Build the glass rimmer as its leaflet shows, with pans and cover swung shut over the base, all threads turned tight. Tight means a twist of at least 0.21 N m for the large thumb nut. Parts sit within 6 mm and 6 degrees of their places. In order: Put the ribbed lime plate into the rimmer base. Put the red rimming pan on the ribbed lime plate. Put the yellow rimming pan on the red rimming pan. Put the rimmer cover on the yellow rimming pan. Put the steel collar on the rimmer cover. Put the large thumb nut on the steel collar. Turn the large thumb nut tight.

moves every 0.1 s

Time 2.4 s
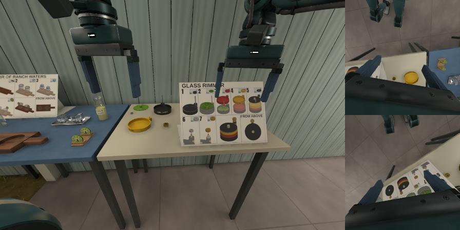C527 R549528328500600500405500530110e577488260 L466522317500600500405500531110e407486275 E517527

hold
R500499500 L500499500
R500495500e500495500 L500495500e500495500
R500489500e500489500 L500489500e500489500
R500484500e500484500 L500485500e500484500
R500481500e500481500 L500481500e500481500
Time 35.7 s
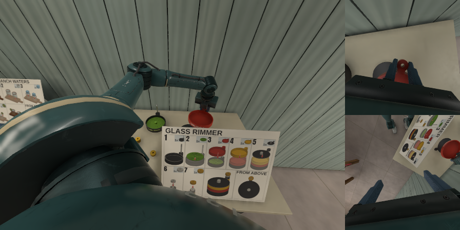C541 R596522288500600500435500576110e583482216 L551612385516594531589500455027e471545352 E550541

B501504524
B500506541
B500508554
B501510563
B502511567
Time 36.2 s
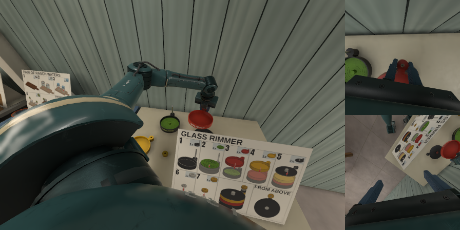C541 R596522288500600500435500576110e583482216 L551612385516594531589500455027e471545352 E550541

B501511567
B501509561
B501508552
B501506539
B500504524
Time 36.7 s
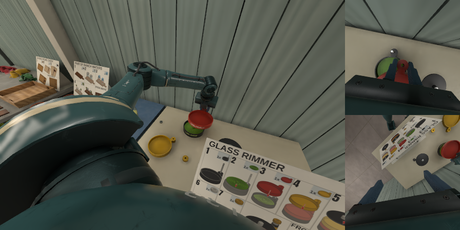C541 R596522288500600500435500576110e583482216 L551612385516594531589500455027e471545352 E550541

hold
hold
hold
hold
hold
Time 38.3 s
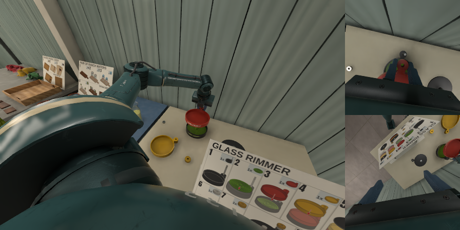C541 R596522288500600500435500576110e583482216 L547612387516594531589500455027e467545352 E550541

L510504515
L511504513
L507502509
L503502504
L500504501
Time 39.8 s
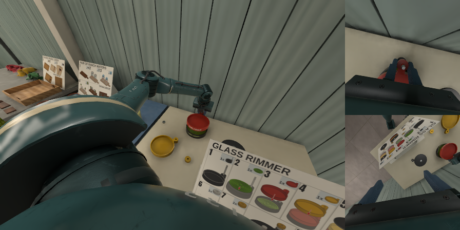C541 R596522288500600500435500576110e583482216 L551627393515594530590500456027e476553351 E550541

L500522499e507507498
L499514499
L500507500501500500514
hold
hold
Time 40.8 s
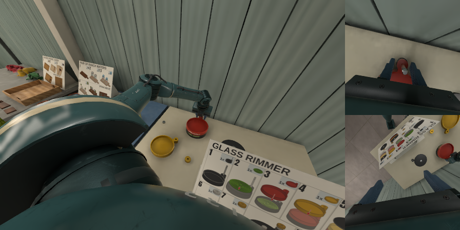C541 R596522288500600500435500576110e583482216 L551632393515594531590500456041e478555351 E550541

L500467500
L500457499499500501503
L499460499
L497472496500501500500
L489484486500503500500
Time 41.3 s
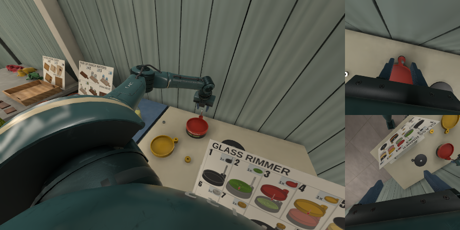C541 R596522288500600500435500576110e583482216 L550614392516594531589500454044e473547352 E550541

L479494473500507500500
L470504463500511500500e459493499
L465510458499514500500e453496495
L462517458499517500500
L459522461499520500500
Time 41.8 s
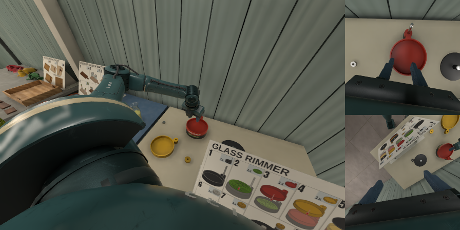C541 R596523288500600500435500576110e583482216 L532619371523594526575500434044e450546351 E550541

L456525463499521501500
L454523466499521501500
L456521467499520500500
L461519470499517500500
L472514477499512500500
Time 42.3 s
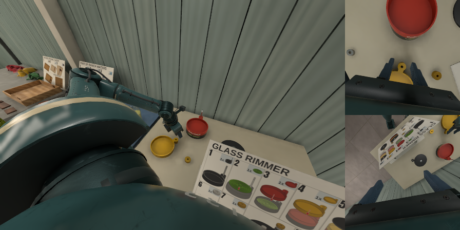C541 R596523288500600500435500576110e583482216 L509631354530594516547500412044e427546341 E550541

L483509486499507500500
L492505493
L497502498500501501500
hold
hold
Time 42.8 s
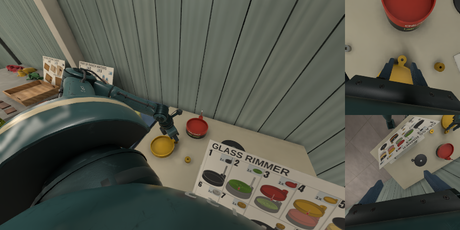C541 R596523288500600500435500576110e583482216 L506632351531594515543500410044e423545339 E550541

L504506502
L507514504500501500500
L506521503
L503523501
L501518500
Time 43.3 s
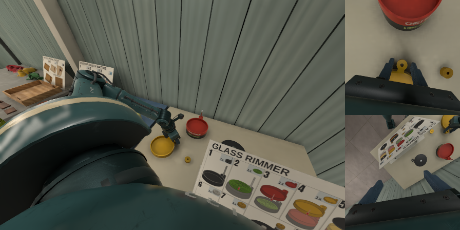C541 R596523288500600500435500576110e583482215 L508641352531594514542500409044e428548342 E550541

L500511500
L499505500
hold
hold
L500500500500500500460
L500500500500500500460
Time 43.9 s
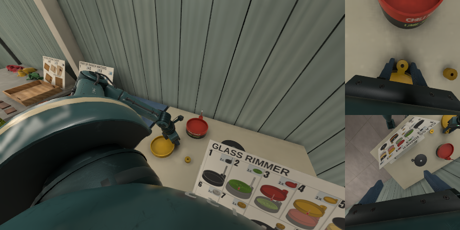C541 R596523288500600500435500576110e583482216 L508643352531594514542500409038e430549342 E550541

L500500500500500500460
L500500500500500500466
hold
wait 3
L501496500
L502491501
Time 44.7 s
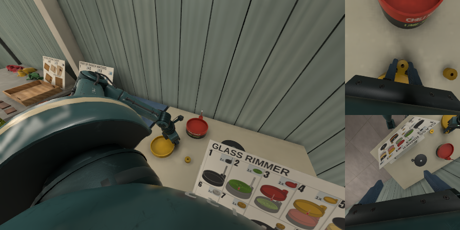C541 R596523288500600500435500576110e583482216 L508643352531594514542500409028e430549342 E550541

L507482504500497500500
L513474509500494500500
L523468516500490500500
L532466522500486500500
L539466527500482500500e532497516
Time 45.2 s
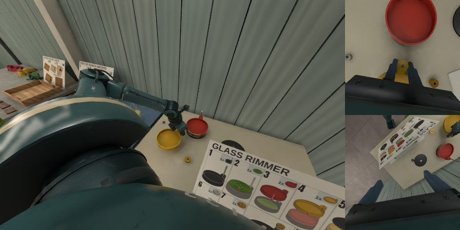C541 R596523288500600500435500576110e583482216 L518628359529594519555500416028e434548344 E550541

L542469530500480500500e539495517
L543473536501478500500e546496516
L540480538501478500500
L539482540501480500500
L534485537501483500500
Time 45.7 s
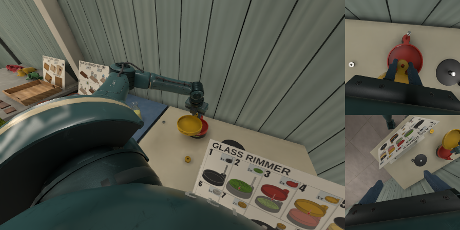C541 R596522288500600500435500576110e583482216 L541614378519594528583500444028e458545352 E550541

L525490528501488500500
L515495518500493500500
L506498509500497500500
hold
hold
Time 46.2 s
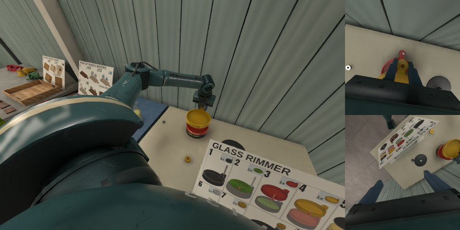C541 R596522288500600500435500576110e583482216 L548611387515594530589500455028e469545352 E550541

L499500500500500500500
L500501502
L504502509500499500500
L507503516
L507503515500499500500
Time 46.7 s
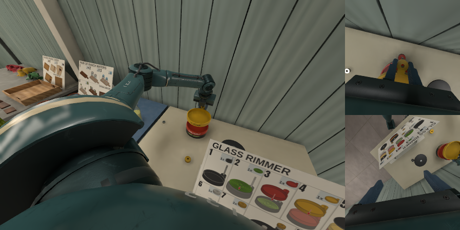C541 R596522288500600500435500576110e583482216 L550612391515594531590500456028e471546352 E550541

L505502510500499500500
L503502505
L501504501
L500506500
L499507500
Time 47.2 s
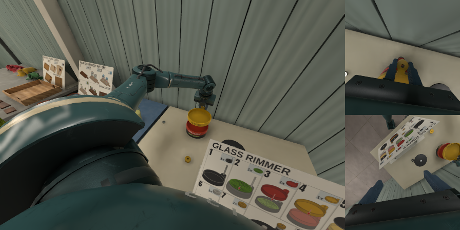C541 R596522288500600500435500576110e583482216 L551615393515594531590500457028e474547352 E550541

hold
L500501499
hold
L500500500
L500502500
L500510500
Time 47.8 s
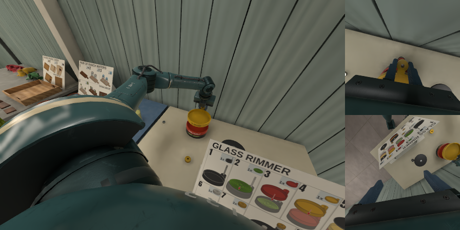C541 R596522288500600500435500576110e583482216 L551616393515594531590500457027e474548352 E550541

L500520500e505506499
L499526500e507508499
L499526500
L500519499
L500510499500500500514
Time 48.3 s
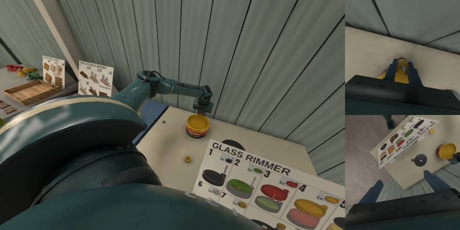C541 R596522288500600500435500576110e583482216 L551628393515594531590500457027e477552351 E550541

hold
L499501500
hold
hold
L500500500
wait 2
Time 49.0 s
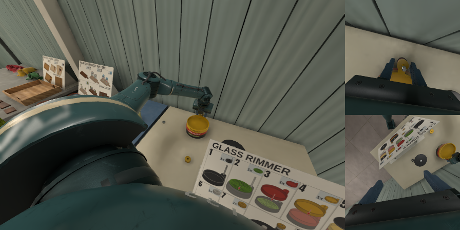C541 R596522288500600500435500576110e583482216 L551629393515594531590500457041e477553351 E550541

L500491500
L500480500500500500503
L500467500500499500500
L501460498500497500500
L503467491500487500500
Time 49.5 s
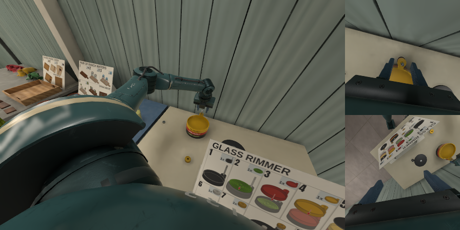C541 R596522288500600500435500576110e583482216 L551616393514594531591500459044e474548352 E550541

L506480482500475500500e511488499
L508489474501467500500e521492498
L509492470501462500500e526497496
L508496468500460500500e529501494
Re500501500 L508497469500459500500e531500493
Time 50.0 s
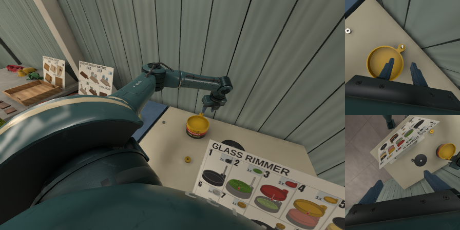C541 R596523288500600500435500576110e583482216 L555610379494594533598500519045e485546350 E550541

L507499469501459500500e530503492
Re499503501 L507499470501459500500e528504491
L507499471500459500500e527505489
Re501497499 L507501471500460500500e524505489
L507505472501461500500e520507490
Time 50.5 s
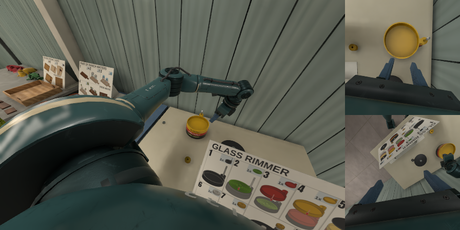C541 R596523288500600500435500576110e583482216 L559610363472594519556500583045e500547345 E550541

L509505473501460500500e518508490
L511505474500460499500
L512507475500460499500
L514509476501459500500
L516511477501460500500
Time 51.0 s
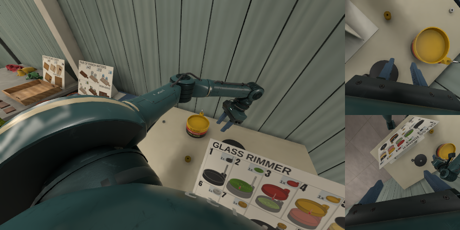C541 R596521288500600500435500576110e583482216 L565612349466594494483500599045e510551339 E550541

L517512478500460500500
L518513479500460500500e508508491
L520513480501459500500
L521513481501460499500
L522514480501460499500
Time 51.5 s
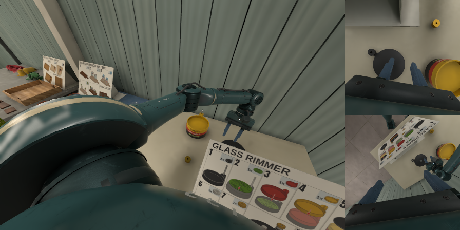C541 R596522288500600500435500576110e583482216 L575619337480594472420500560045e514558335 E550541

L523514479501460500500
L524514477501460500500
L525515476501460499500e495509501
L526516475501461499500
L526516476500464499500
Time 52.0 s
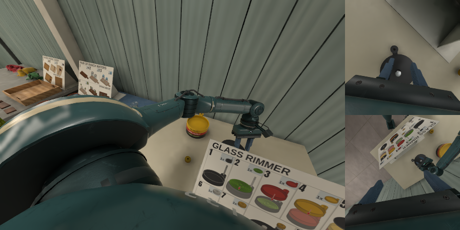C541 R596522288500600500435500576110e583482216 L588627324504594466401500488045e513564334 E550541

L521514480500473499500
L514510487500483500500
L506505493500492500500
hold
L500500501
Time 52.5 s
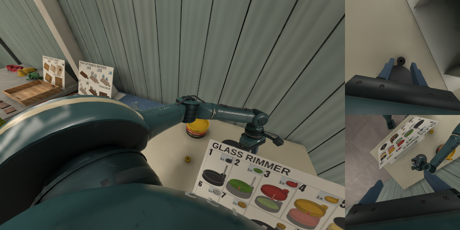C541 R596522288500600500435500576110e583482216 L595631317514594468408500460044e513567332 E550541

hold
L501501499
L502507497
L503514496
L502520497
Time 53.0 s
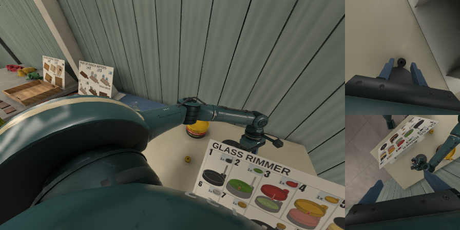C541 R596522288500600500435500576110e583482216 L596635317514594468408500460044e515569330 E550541

L500523498
L500518499
L500511499
L500505500
hold
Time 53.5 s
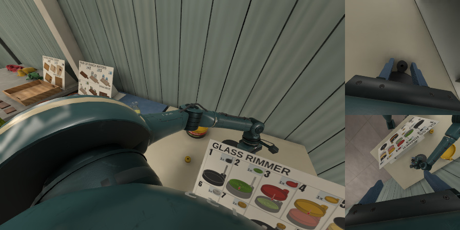C541 R596522288500600500435500576110e583482216 L596643316514594468408500460044e516573327 E550541

hold
L500500500501500500460
L500500500501500500460
L500500501500500500460
L500500501500500500464
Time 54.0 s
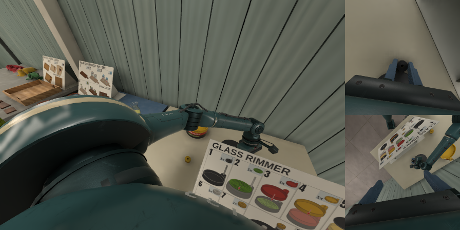C541 R596522288500600500435500576110e583482216 L596643316514594469408500460028e516572327 E550541

hold
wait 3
L500494500
L499487500500502500500
L497479502500511500500
L493474503499521500500
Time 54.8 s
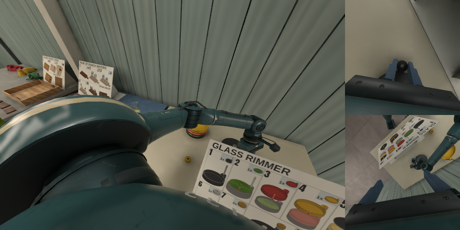C541 R596522288500600500435500576110e583482216 L595638316512594468406501467027e516570328 E550541

L485471507499530501500e503482506
L478471511500536501500e501480508
L474474514500539501500e500483507
L473479515499540501500e499487505
L473483516499541501500e499488505
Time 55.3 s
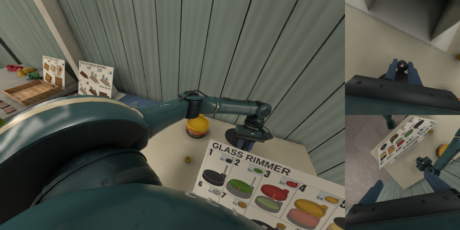C541 R596522288500600500435500576110e583482216 L584624322489594467406501533027e516562332 E550541

L474485518500541501500e497487506
L476488520500541501500
L477490521500541500500
L478492522500541500500
L480493524499541500500
